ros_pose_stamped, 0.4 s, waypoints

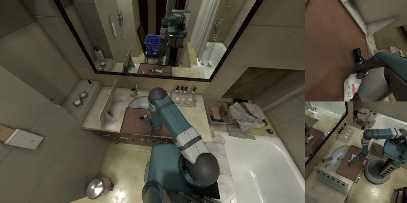R 427 271 799, 35 -10 -93, 52 85 10, 96, tips 24 -24 118, 22 99 126, 8 82 126. Base. Head 8 55. Camera 6 186 1755, 57 8 -82, 14 -99 0
pose: {position: {x: 0.4266, y: 0.2712, z: 0.7990}, orientation: {x: 0.273, y: 0.945, z: -0.001, w: 0.183}}
gripper: {position: 0.0960}
thumb: {thumb_x: 0.0243, thumb_y: -0.0238, thumb_z: 0.1179}
index: {index_x: 0.0217, index_y: 0.0995, index_z: 0.1262}
middle: {middle_x: 0.0082, middle_y: 0.0824, middle_z: 0.1256}
base: {forward: 0.0000, left: 0.0000, turn_left: 0.000}
head: {pan: 0.141, tilt: 0.959}

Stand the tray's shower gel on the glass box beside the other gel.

pose: {position: {x: 0.4260, y: 0.2748, z: 0.7820}, orientation: {x: 0.274, y: 0.942, z: 0.019, w: 0.191}}
gripper: {position: 0.0875}
thumb: {thumb_x: 0.0208, thumb_y: 0.0121, thumb_z: 0.1275}
index: {index_x: 0.0210, index_y: 0.1023, index_z: 0.1254}
middle: {middle_x: 0.0043, middle_y: 0.1010, middle_z: 0.1252}
base: {forward: 0.0002, left: 0.0000, turn_left: -0.001}
head: {pan: 0.140, tilt: 0.957}
